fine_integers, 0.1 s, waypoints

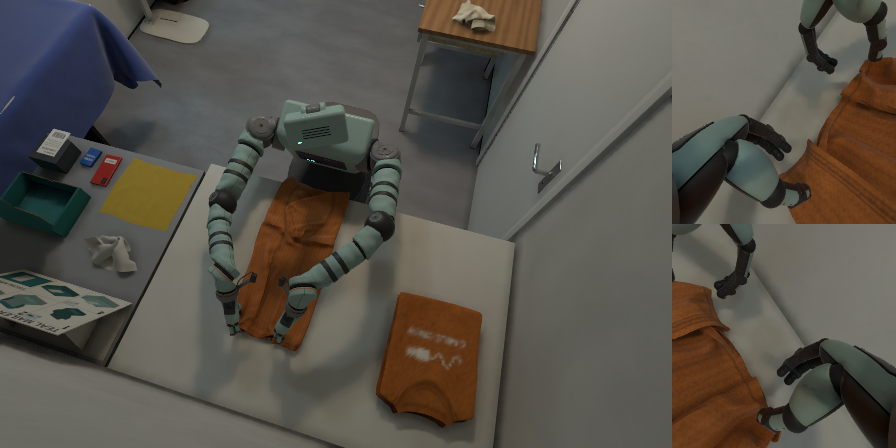R 792 -76 68, 5 3 -100, 95 31 6, 40, tips 13 13 104, 18 66 105, 3 65 105. L 775 72 69, 3 -1 -100, -97 25 -4, 40, tips 13 -13 104, 18 -66 106, 4 -66 106. Base. Camera 936 275 1315, -40 -11 -91, -29 96 1
79243,-7639,6829,18295,25187,800,4019,1261,1278,10431,1775,6567,10486,334,6546,10542,77511,7202,6931,-19139,24662,-456,3995,1276,-1323,10446,1786,-6590,10569,364,-6567,10559,0,0,0

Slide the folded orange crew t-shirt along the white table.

79910,-7201,5623,19137,24726,250,4048,1274,1252,10431,1772,6588,10488,337,6553,10538,79975,7450,5627,-19155,24687,-306,4004,1313,-1313,10499,1782,-6585,10571,368,-6565,10558,73,1,0
